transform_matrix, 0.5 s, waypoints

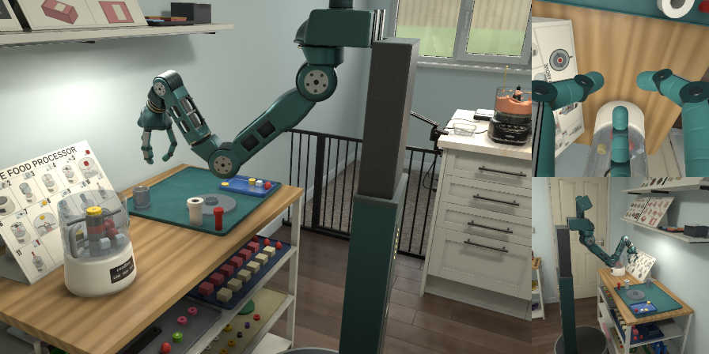R 549 76 256, 5 1 -100, -91 41 -4, 39, tips 0 -28 152, 24 14 153, -24 14 152. Base. Camera -258 1192 699, 35 -87 -35, -93 -38 2
matrix: -0.410 -0.911 0.050 0.549 -0.912 0.411 0.009 0.076 -0.029 -0.042 -0.999 0.256; gripper: 0.039; thumb: 0.000 -0.028 0.152; index: 0.024 0.014 0.153; middle: -0.024 0.014 0.152
base: 0.000 0.000 0.000

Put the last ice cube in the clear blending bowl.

matrix: -0.811 -0.584 0.042 0.513 -0.585 0.811 -0.008 -0.118 -0.030 -0.031 -0.999 0.206; middle: -0.025 0.014 0.152
